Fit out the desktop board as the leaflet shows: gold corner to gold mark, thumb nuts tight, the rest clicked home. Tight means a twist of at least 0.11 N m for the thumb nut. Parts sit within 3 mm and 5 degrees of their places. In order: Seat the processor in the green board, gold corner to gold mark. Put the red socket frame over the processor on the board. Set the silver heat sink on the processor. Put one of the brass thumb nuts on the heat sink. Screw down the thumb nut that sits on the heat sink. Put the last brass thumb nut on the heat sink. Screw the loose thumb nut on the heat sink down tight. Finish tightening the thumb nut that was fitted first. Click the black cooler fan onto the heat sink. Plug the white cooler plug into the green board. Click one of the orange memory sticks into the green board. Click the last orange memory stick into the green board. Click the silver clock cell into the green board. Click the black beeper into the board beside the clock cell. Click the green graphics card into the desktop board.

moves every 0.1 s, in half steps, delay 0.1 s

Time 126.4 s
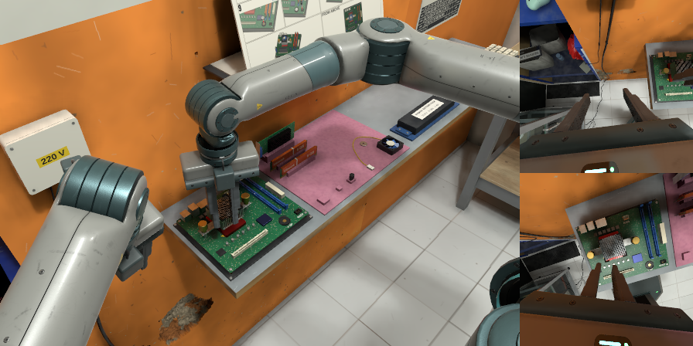C542 R486656389498600504596501529025e560586432 L446637343473593526568499574078e460589242

R618506561506488502500
R613506576508488503500
R608506586508488503500
R606506588508488501500
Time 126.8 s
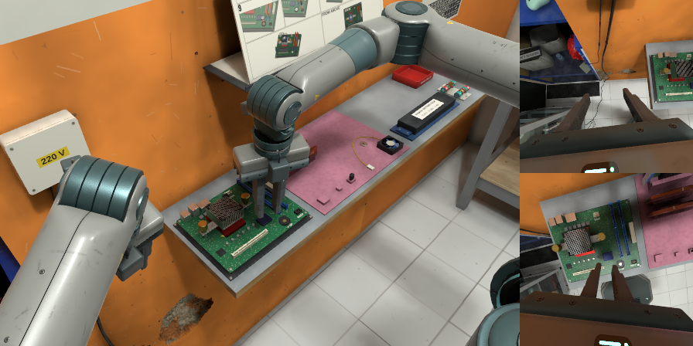C542 R506657398494600508593502537025e575585448 L446637343473593526568499574078e460589242

R604506588506488500500
R604506588506488500500
R604506588508488503500
R604506588508488503500
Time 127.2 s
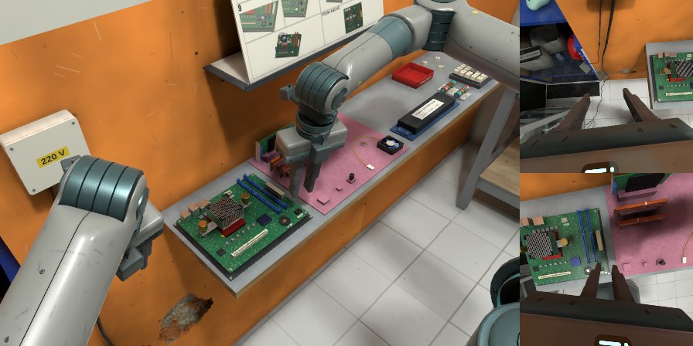C542 R524658414492599511590502543025e595585461 L446637343473593526568499574078e460589242

R602506588508488503500
R602506588508488503500
R602506586508488503500e634502532
R602506586508488503500e639498524
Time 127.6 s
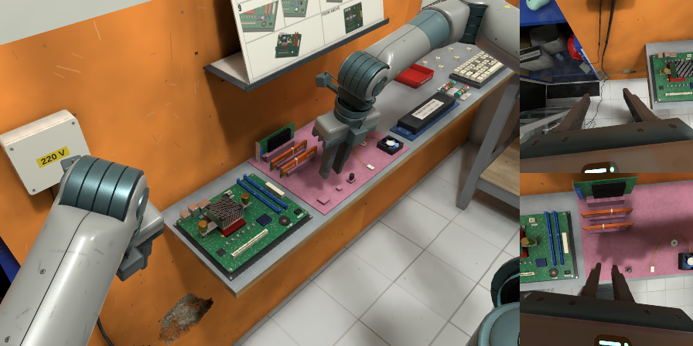C542 R540659428489598515587502549025e618586470 L446637343473593526568499574078e460589242

R602506588508488503500
R602506588508488503500
R602506588508488503500
R602506586508488503500e647506489
